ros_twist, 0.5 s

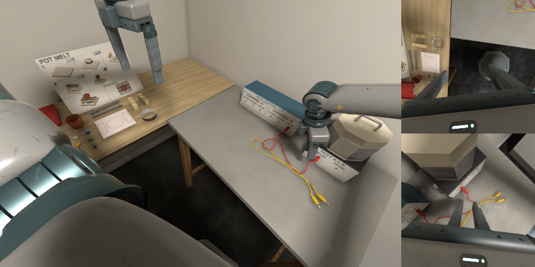R 649 -99 961, 12 -32 -94, -94 -35 0, 28. L 382 436 1244, 0 0 -100, 0 -100 0, 128. Camera 119 47 1482, 54 37 -76, 57 -82 0

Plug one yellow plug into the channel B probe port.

right_twist: {linear: {x: -0.083, y: -0.083, z: -0.016}, angular: {x: 0.00, y: 0.00, z: -0.70}}
right_gripper: {position: 0.028}
left_twist: {linear: {x: 0.000, y: 0.000, z: 0.000}, angular: {x: 0.00, y: 0.00, z: 0.00}}
left_gripper: {position: 0.128}
